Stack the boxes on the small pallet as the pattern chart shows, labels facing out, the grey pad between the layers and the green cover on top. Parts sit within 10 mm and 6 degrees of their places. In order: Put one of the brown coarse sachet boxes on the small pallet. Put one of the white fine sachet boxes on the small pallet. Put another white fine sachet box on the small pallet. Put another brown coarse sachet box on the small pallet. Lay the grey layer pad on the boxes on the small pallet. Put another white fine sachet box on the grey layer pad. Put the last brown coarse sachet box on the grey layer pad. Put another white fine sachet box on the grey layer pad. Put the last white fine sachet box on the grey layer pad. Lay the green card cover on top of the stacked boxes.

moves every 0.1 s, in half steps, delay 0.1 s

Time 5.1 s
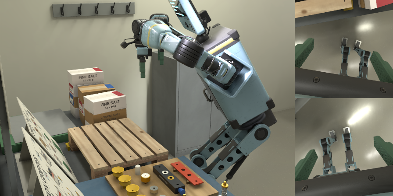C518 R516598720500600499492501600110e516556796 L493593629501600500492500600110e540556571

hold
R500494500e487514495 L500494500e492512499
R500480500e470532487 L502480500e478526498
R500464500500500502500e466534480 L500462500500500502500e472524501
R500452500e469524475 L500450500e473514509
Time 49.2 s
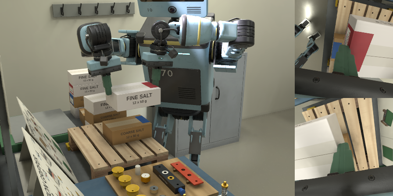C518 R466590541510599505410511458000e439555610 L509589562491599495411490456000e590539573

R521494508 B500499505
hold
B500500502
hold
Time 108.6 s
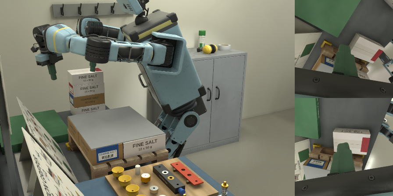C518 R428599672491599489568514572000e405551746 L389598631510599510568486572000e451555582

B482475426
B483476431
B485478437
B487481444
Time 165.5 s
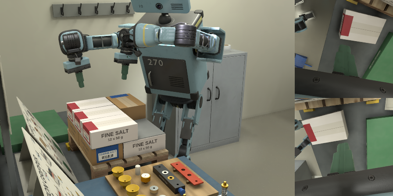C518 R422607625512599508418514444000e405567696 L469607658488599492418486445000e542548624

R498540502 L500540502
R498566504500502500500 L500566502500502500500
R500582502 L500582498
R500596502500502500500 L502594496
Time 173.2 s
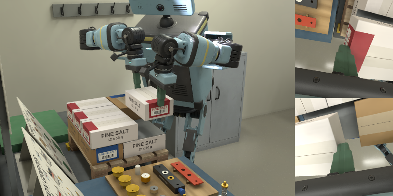C518 R490596576505599490454511588000e433553636 L514598533495599511453488587000e578558570

hold
R503512488494500499500 L483508514503504506500
R499532488492502501500 L477524515503504508500
R501550490492502501500 L480544516
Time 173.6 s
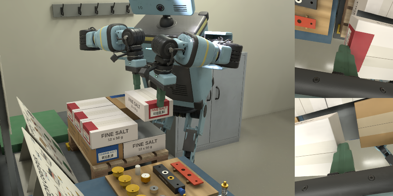C518 R490599576504599490454511588000e433553636 L513600533494599510454488588000e578558570

R503558490 L484556516505504506500
R505560489 L488562515
R505554487 L488556515
R503538488 L484542516
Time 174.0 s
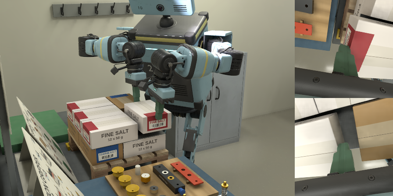C518 R489612576503599489454511588000e432560635 L512612532492599510454488588000e580565570

R499524488e494510503 L480528516
R501512490 L482516518
R505504489 L486508518
R507500489 L488502515
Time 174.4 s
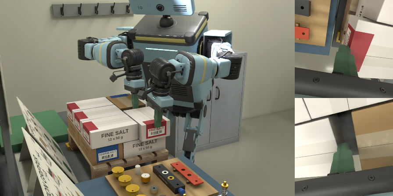C518 R488618576503599489454511588000e431564636 L511618533493599510454488588000e579569570

hold
hold
R503496494 L491498511
R502496498494498497500 L496498504504500504500
R498490504 L502498498
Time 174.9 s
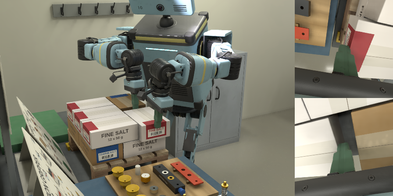C518 R488619576504599489454512588000e430564636 L511619532493599510455487588000e578569570

R495480509496498498500 L503498494
R495464509
R495458509 L500500502
R493472513 L493500513
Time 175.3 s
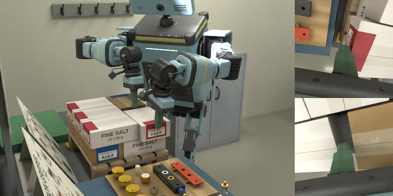C518 R487615578505599487453514587000e428562637 L511619531491599512455486588000e578569570

R490490519 L490500521e506494499
R488498521 L487500528
R488498521 L487498528
R490500521 L487498526
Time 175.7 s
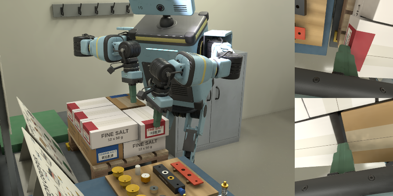C518 R485611581505599486453514587000e424561640 L510619535491599512455486588000e579569569

R490500517 L488500519
R493500511 L493500511
R498500504 L497500506
hold
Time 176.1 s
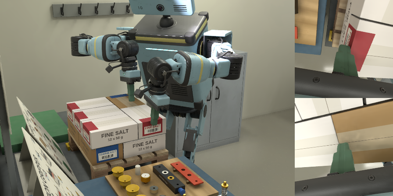C518 R483611585505599486453514587000e421561642 L507619539491599512455486588000e579569569

hold
R500494500 L503484494
R498486502e500486502 L508464485502500500500
R489464505502498498500e493476509 L506432485502496498500
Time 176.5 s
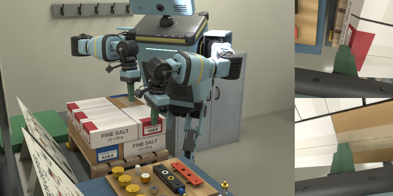C518 R483611585505599487453514587000e421561642 L508618538491599512455486588000e579569569

R473450509504492498500 L497416494502492496500
R431464512502480500500 L479440510500482496500
R391490512502470502500 L462478524498470496500
R372504510504464502500 L453502531498462496500
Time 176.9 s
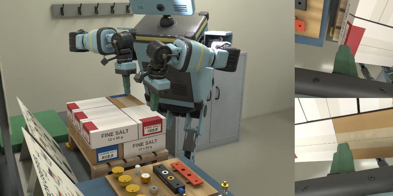C518 R476603586507599488447513584000e417557646 L507603538492599512448486584000e576561570

R372506508502462504500e448510554 L452504536498462496500
R374506504503462506500e457506549 L456506539498462496500e478492504
R371506500503462506500e468506540 L457506543496462496500
R371506496503462506500e476506533 L453504548498462496500
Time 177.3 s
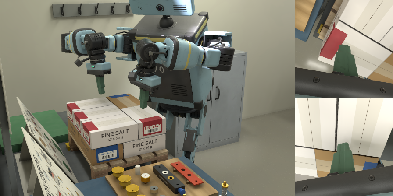C518 R448604588508599493426510566000e405560658 L496604545493599508426489566000e571561571

R370508492501462506500e483506524 L449508552498462496500
R372508488501462506500e491504511 L448508554498462496500
R373506484501462506500 L446504558498462496500
R377508480501460506500 L445508563500462496500
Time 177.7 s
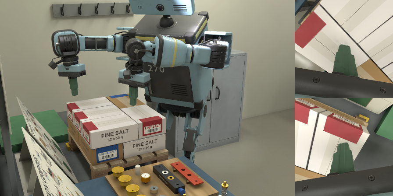C518 R420605587507600497410507543000e401561663 L486605556494600503410493543000e563559573

R385506477501462506500 L445506563500462496500
R411506480501470506500 L455504549500470498500
R442504486501480506500 L468502534500480498500
R473500491 L484500518
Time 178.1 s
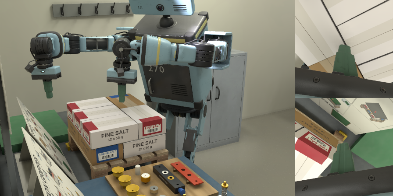C518 R394607582505600500401505516000e405562657 L473606570497600501401496516000e551559577

hold
R502500498498498502500
hold
hold
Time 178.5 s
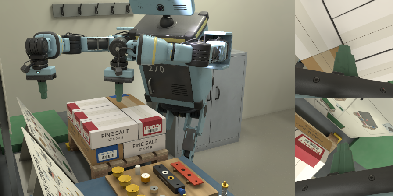C518 R393607582503600500401503513000e405562657 L472606571497600501401497514000e550559577

hold
B497497500
B491492500
B485486500
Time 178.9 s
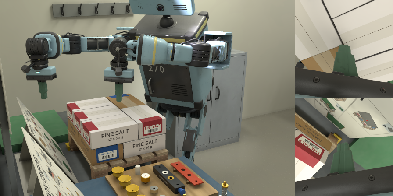C518 R392607582503600499401503513000e405562658 L472607571497600501401497514000e550559578

L499498506 B479481499
B474476499
B470472500
B467469500
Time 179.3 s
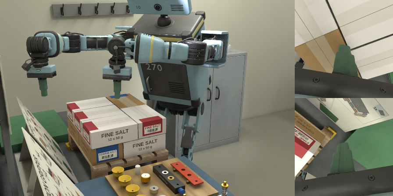C518 R389607593503600499401503513000e402562669 L469607583497600501401497514000e547559589

B464467499
B462465499
B461464500
B461464500
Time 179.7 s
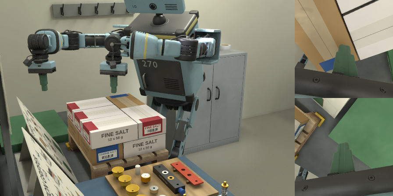C518 R383607614503600499401503513000e396562689 L462607603497600501401497514000e540559609

B462465499
B465467499
B468470499
B472474500
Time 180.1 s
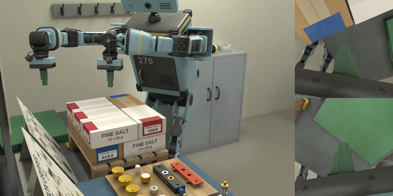C518 R375607639503600499401503514000e388562716 L455606627497600501401497514000e532559635

B476479500
B481483500
B487488499
B494494500
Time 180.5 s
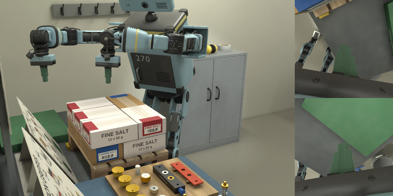C518 R372607651503600499401503514000e385562727 L452606640497600501401497515000e529559646

hold
hold
hold
hold
